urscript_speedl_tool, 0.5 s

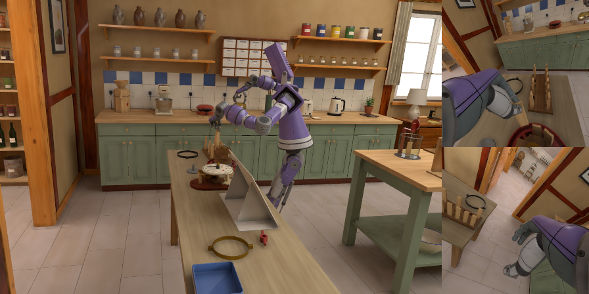R 180 406 2837, 0 100 0, -99 0 -10, 56, tips 15 11 125, 24 82 125, 6 82 125, -10 40 66. L 3 513 2233, 21 94 28, 70 5 -71, 0, tips 15 -39 124, 16 -57 125, 7 -45 63, -10 -44 55. Base. Camera 779, 1 27 96, 100 -5 0

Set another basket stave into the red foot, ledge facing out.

speedl(in_tool([0.000, 0.000, 0.000, 0.00, 0.00, 0.00]), a=5) # right
rq_move(105) # right
set_thumb([0.000, 0.000, 0.000]) # right
set_index([0.000, 0.000, 0.000]) # right
set_middle([0.000, 0.000, 0.000]) # right
set_ring([0.000, 0.000, 0.000]) # right
speedl(in_tool([-0.041, 0.012, 0.112, 0.00, 0.00, 0.02]), a=5) # left
rq_move(255) # left
set_thumb([0.000, 0.000, 0.000]) # left
set_index([0.000, 0.000, 0.000]) # left
set_middle([0.000, 0.000, 0.000]) # left
set_ring([0.000, 0.000, 0.000]) # left
set_base([0.000, 0.000, 0.000])
